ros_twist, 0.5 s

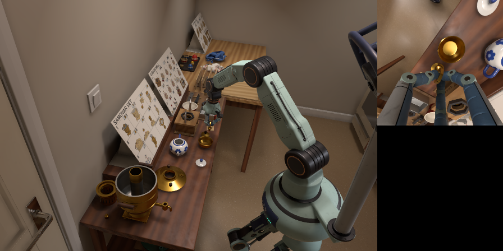R 198 -521 123, 0 -1 -100, 97 -24 1, 1, tips 0 -11 144, 6 5 142, -5 5 142. Base. Camera 580 656 1039, -17 -78 -61, -98 17 6

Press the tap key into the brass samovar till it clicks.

twist: {linear: {x: 0.100, y: 0.211, z: 0.033}, angular: {x: -0.02, y: 0.01, z: -0.06}}
gripper: {position: 0.022}
thumb: {thumb_x: 0.000, thumb_y: 0.000, thumb_z: 0.000}
index: {index_x: 0.000, index_y: 0.000, index_z: 0.000}
middle: {middle_x: 0.000, middle_y: 0.000, middle_z: 0.000}
cmd_vel: {linear: {x: 0.000, y: 0.000}, angular: {z: 0.000}}
